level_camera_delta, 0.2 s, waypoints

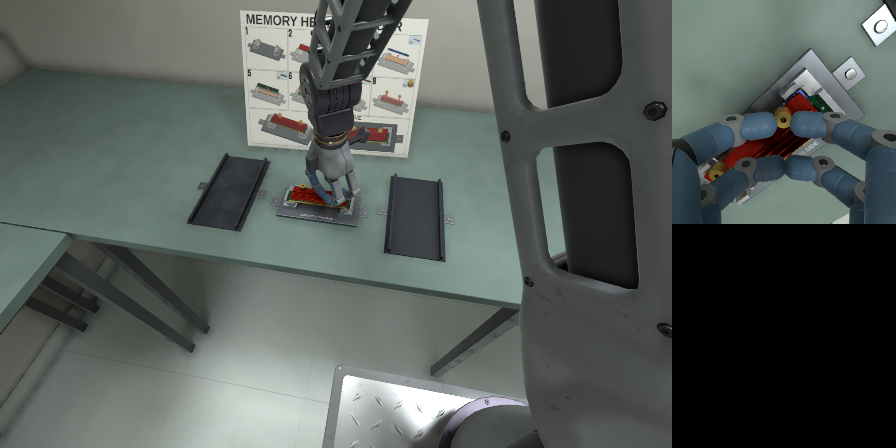R -10 506 443, 0 100 0, 62 0 -78, 8, tips 19 -12 131, 18 12 131, -18 7 130, -18 -7 130. Camera 546, 0 81 59, 100 0 0

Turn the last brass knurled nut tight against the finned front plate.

R505500496500462500503t500498500i500501500m500500500r500500500
